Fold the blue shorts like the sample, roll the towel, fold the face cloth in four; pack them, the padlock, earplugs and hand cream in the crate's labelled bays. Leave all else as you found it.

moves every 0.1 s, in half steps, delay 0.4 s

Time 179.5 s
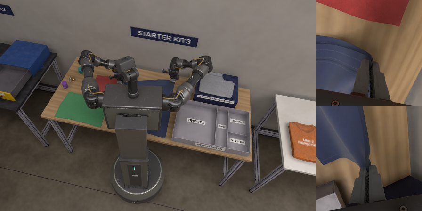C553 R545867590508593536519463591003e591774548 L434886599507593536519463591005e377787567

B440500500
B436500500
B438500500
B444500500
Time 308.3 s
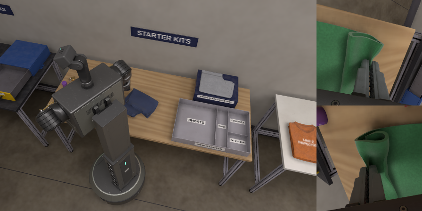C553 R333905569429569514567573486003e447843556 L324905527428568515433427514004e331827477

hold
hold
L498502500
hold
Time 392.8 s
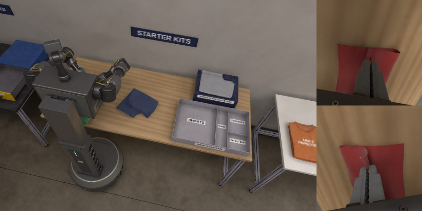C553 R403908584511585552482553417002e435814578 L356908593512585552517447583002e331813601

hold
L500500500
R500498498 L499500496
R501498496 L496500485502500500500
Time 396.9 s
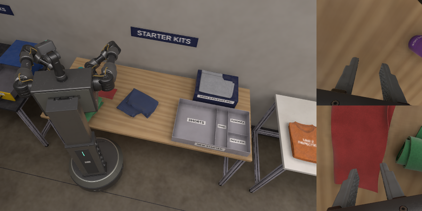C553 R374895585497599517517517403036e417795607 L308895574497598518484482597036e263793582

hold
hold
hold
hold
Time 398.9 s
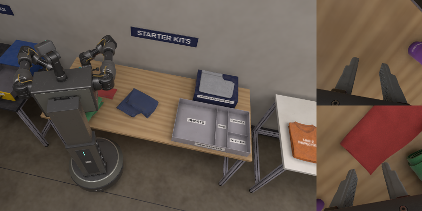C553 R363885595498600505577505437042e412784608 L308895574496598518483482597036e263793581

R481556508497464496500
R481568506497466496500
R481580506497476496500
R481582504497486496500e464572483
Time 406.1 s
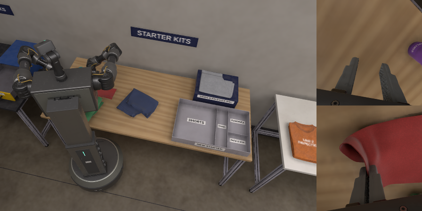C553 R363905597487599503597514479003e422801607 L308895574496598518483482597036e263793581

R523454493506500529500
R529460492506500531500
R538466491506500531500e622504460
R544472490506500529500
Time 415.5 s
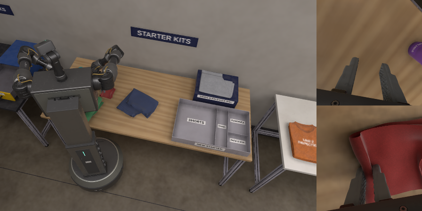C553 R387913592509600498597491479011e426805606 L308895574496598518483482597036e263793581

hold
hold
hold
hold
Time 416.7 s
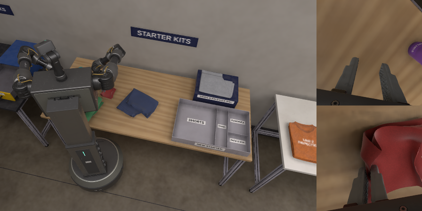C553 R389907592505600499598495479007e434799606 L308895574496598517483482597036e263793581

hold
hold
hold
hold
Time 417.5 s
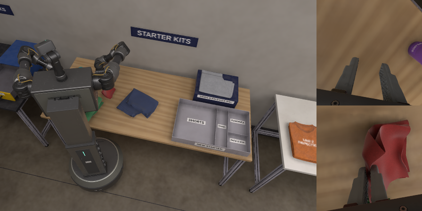C553 R391901592501600499598499479007e438796606 L308895574496598518483482597036e263793581

R517426492e521434495
R509422493
R505420493
R505420493
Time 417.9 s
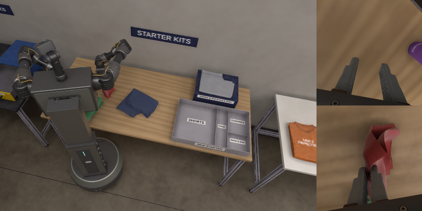C553 R395890591500600500598500479007e444785605 L308895574496598517483482597036e263793581

R505420491
R505424493
R503452494
hold
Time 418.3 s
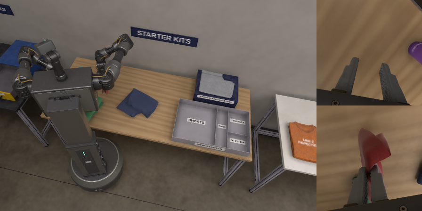C553 R397876590500600500598500479007e446775604 L308895574496598518483482597036e263793581

hold
hold
R500500500
hold
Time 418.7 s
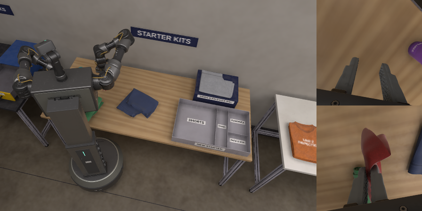C553 R398861588500600500598500479007e449763601 L308895574496598518483482597036e263793581

hold
hold
hold
hold
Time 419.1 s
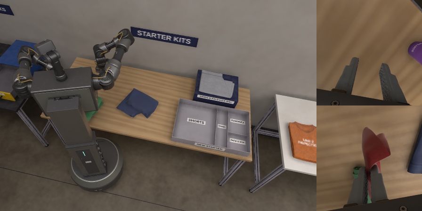C553 R397861588501600499598499479007e449763601 L308895574496598518483482597036e263793581

hold
hold
hold
hold
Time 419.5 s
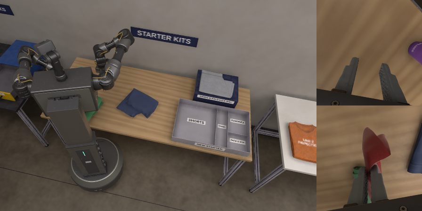C553 R397861588501600499598499479007e449763601 L308895574496598518483482597036e263793581

hold
hold
hold
hold
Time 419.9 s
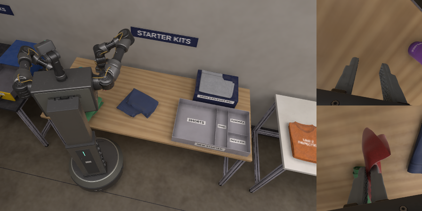C553 R397861588501600499598499479007e449763601 L308895574496598518483482597036e263793581

hold
hold
hold
hold
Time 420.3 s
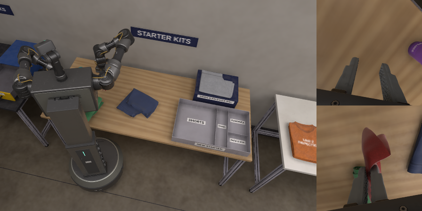C553 R397861588501600499598499479007e449763601 L308895574496598518483482597036e263793581

B498500496
B493500486
B486500471
B479501457
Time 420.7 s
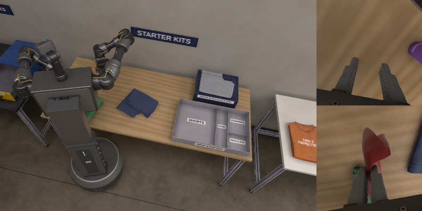C553 R397861588501600499598499479007e449763601 L308895574496598518483482597036e263793581

R507498493 B473501445
Re502494498 L506496497 B468502436
B464502429
B461503423
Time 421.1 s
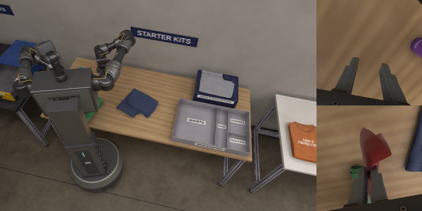C553 R401861585501600499597499476007e453763596 L311896573497598517486482597036e267793582

B459503420
B459503419
B460503423
B463503428
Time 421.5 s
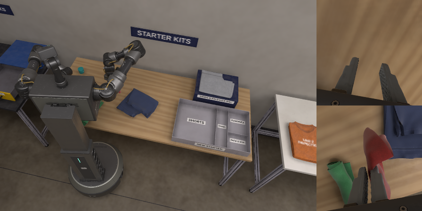C553 R420861563500600499591499459007e472763565 L329895568500598518503482598036e287793584

L498502502 B466502435
B471502445
B478501456
B484501468
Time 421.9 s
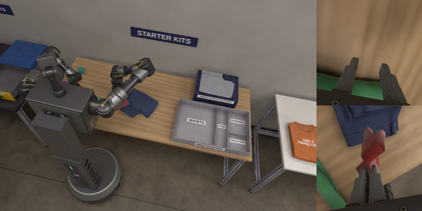C553 R438861526500600499578500438004e490763510 L352895554505598517528482594036e318793580

L497502504 B491501482
R499500506
R497500506
hold
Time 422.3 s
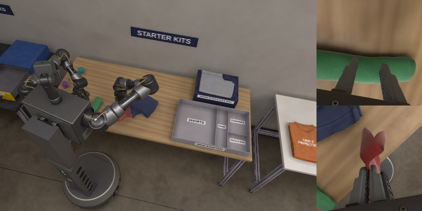C553 R444861504500600500569500427004e493763486 L362895544507598517541482589036e330793576

hold
hold
B500500500
hold
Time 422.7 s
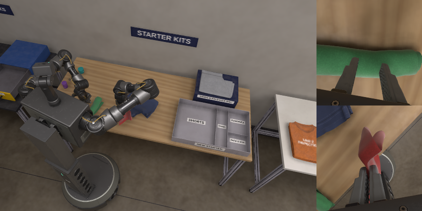C553 R444861500500600499567499425004e493763480 L364895542508598516544482588036e333793575

L500500500500506500540
L502502498500520502540
L504502497499532504540
L505502495497536506540
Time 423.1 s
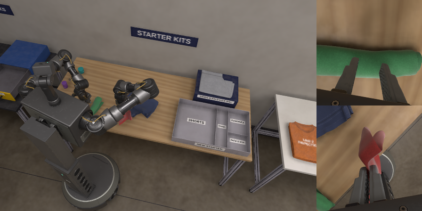C553 R445861500500600499566499425004e493763480 L364895542508598516544482588036e333793575

L504502497497538506529
L504502497497538504500
L504502497497538504500
L505502495499538504500
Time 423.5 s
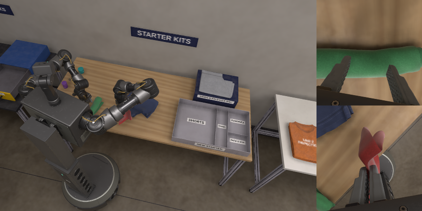C553 R444861500500600499567499425004e493763481 L365896541508599515557483580075e332793575

L505502495499538504500e506494497
L505502495497538506500
L504502497497538506500
L504502497497538504500
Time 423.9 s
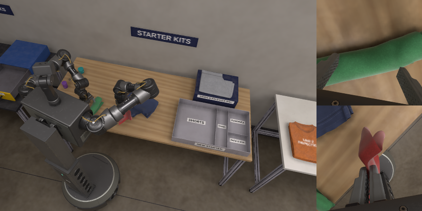C553 R444861500500600499567499425004e493763480 L365896541508599511577487562096e330793575

L504502497499538504500
L504502497499536504500
L505502495499538504500
L505502495497538504500
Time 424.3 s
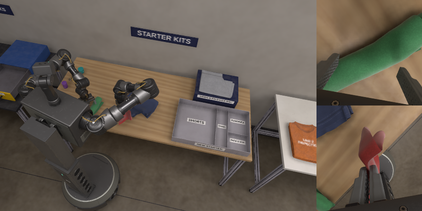C553 R445861500500600499567499425004e493763481 L366897540507599508590491542096e331792575

L503502496497538506500
L503502496497536506500
L504502497499536504500e515492496
L504502497499538504500
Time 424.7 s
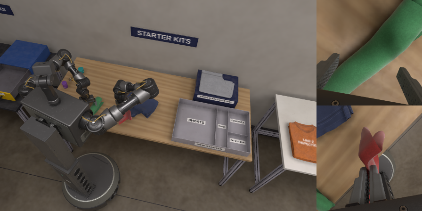C553 R444861500500600499567499425004e493763481 L367897539506600505598493517096e332792575

L504500497497538504500
L503502494497538506500e502512498
L503502496499532504500
L500502498500518502500
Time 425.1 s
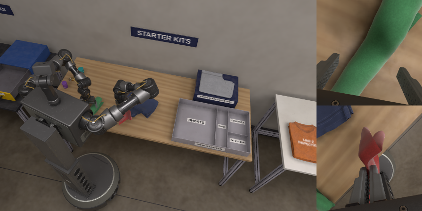C553 R444861500500600499567499425004e493762481 L368898538503600502599497487096e335791574

Le496504501
hold
hold
hold
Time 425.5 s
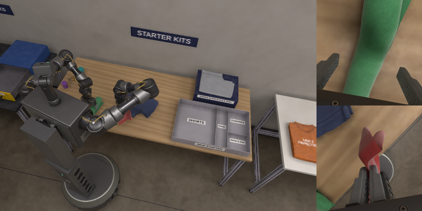C553 R444861500500600499567499425004e493763480 L369898537500600500593500463096e336792574

hold
hold
hold
hold
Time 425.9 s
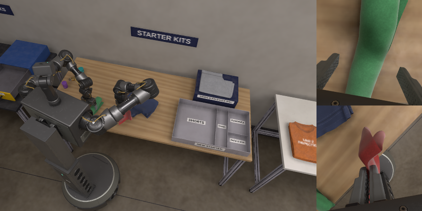C553 R444861500500600499567499425004e493763480 L369898538500600500593500463096e335793574

hold
L502532498500500502490
L504560499498500502484
L503562496
L502544500
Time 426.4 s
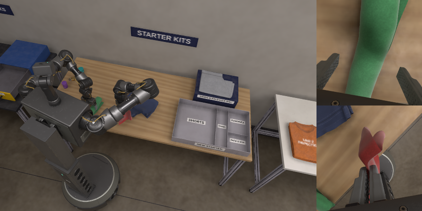C553 R445861500500600499567499425004e493763480 L369898538500600500593500463096e335793574

L500534500
L500530500
L498520498e492524497
L500508500
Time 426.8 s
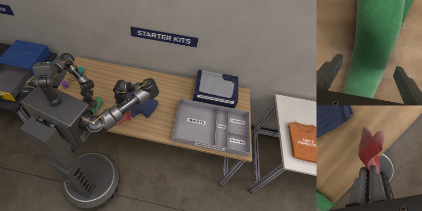C553 R445861500500600499567499425004e493763480 L370908537499600499593500463080e335802572

hold
hold
L500500500500500500497
L502500500500500500496
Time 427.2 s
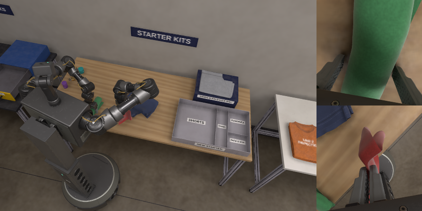C553 R445861500500600499567499425004e493763480 L370913537499600499593500463080e334806572

L502500498
L502498498
L502500498
L504500501500500500497
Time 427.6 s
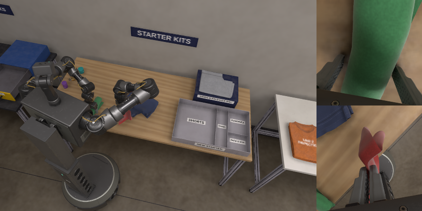C553 R445861500500600499567499425004e493763480 L370913537500600499593500463080e334806572

L504500499
L502498498500500500497
hold
L500500500500500500497
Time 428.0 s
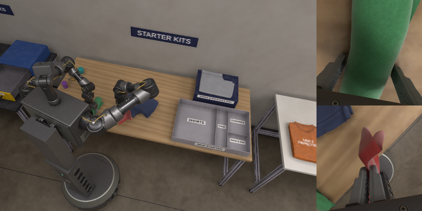C553 R445861500500600499567499425004e493763480 L370913537500600499593500463076e335806571

hold
L500500500500500500497
hold
L500500500500500500497
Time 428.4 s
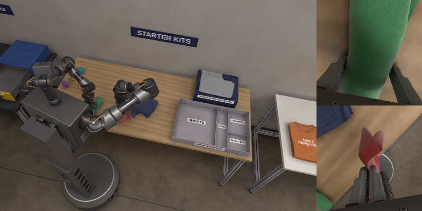C553 R445861500500600499567499425004e493763480 L371913537499600499593500463070e335806571

hold
L500500500500500500497
hold
L500500500500500500497
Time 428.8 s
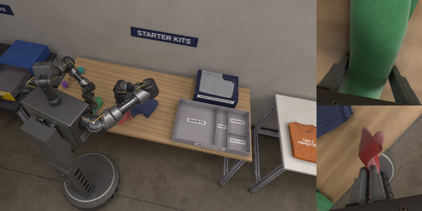C553 R445861500500600499567499425004e493763480 L371913537499600499593500463061e335806571

hold
L500500500500500500497
hold
L500500500500500500497
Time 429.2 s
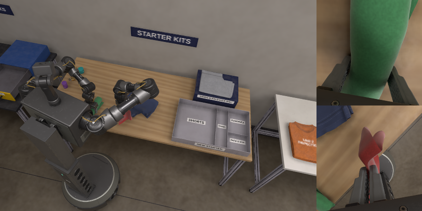C553 R445861500500600499567499425004e493763480 L371913537499600499593500463059e335806571

hold
L500500500500500498497
hold
L498500500500500500497
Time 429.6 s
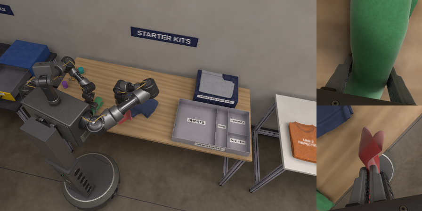C553 R445861500500600499567499425004e493763480 L371913537499600499593500463050e335806571

hold
L500500500500500500497
hold
L500500500500500500497
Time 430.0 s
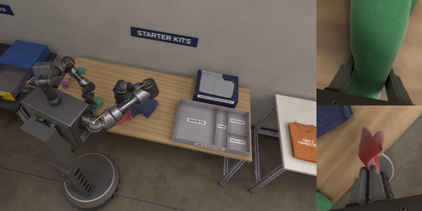C553 R445861500500600499567499425004e493763480 L371913537500600499593500463044e335807571

hold
L500500500500500500497
hold
L500500500500500500497
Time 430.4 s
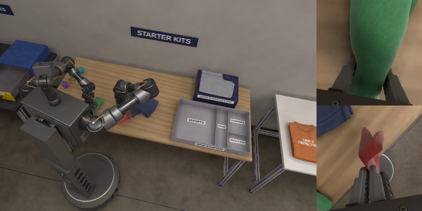C553 R445861500500600499567499425004e493763480 L371913537500600499593500463039e335806571

hold
L500500500500500500497
hold
L500500500502500500497
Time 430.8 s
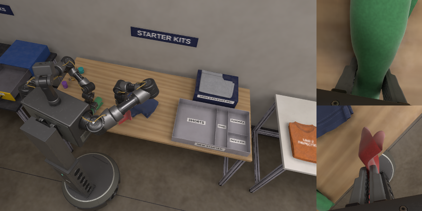C553 R445861500500600499567499425004e493763480 L371913537500600499593500463034e335806571

hold
L500502500500500500500
hold
hold
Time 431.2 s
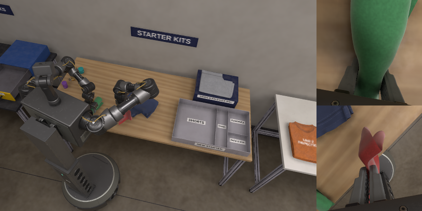C553 R444861500500600499567499425004e493763480 L371913537500600499593500463031e335806571

L500500500
hold
hold
L500478500
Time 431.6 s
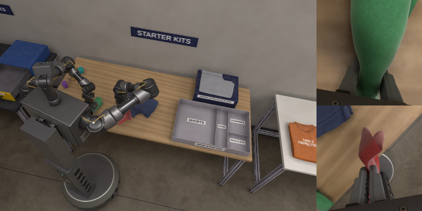C553 R445861500500600499567499425004e493763480 L371913537500600500593500463029e335807571

L500456500
L500442500500500500497
L500442498500500500496
L498442500500500500508
L500446500
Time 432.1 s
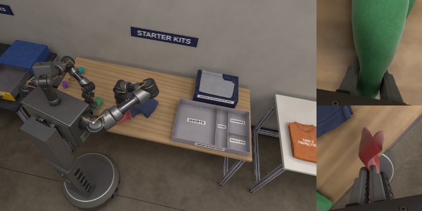C553 R445861500500600499567499425004e493763480 L371909537500600500593500463029e335803572

L500466500500500502497
hold
hold
hold
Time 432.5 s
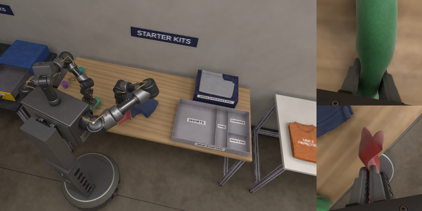C553 R445861500500600499567499425004e493763480 L371898537500600500593500463028e335797573

hold
L498498500
hold
hold
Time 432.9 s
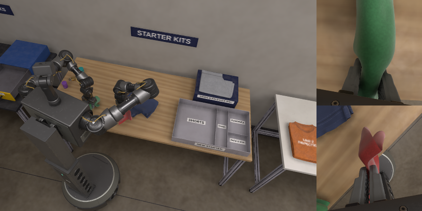C553 R445861500500600499567499425004e493763480 L371896537499600500593501463024e335793574

L500500500
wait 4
R500498500 L500498500
R500488500e500488500 L500488500e502484500
R500472500e500472500 L500472500e502466500
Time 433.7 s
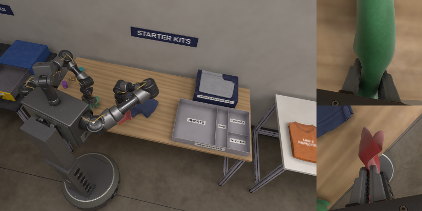C553 R445861500500600499567499425004e493763480 L371895537499600500593501463024e335793574

R500456500e500456500 L500456500e500454500
R498450498e500452500 L500450498e498452500
R498452498e500454500 L500452498e498452500
R500464500e500464502 L500464500e500462500
L500482500
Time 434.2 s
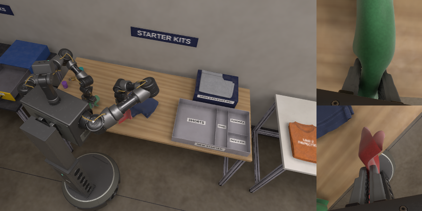C553 R445857500500600499567499425004e493760480 L371892537499600500593500463024e335790574

R500496500 L500496500
hold
hold
hold
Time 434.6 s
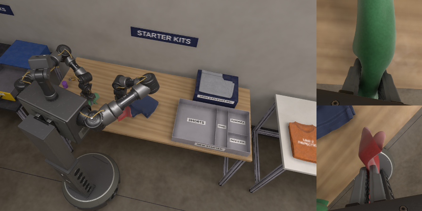C553 R445849500500600499566499425004e493750481 L371883537499600500593500463024e335780574

hold
R500500502500498500500 L500498500500498500500
R496502516500486500500 L509490505500488500500
R492504529500472500500 L517482510500478498500
